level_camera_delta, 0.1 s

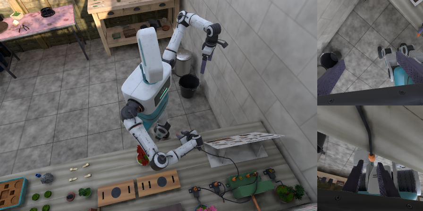R 94 1236 567, -36 77 53, -83 0 -55, 34. L 273 831 884, 0 100 0, -48 0 -88, 128. Base. Camera 1273, -5 83 56, 100 6 0

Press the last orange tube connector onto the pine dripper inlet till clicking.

R494524510502502501500 L500500500 B500500500
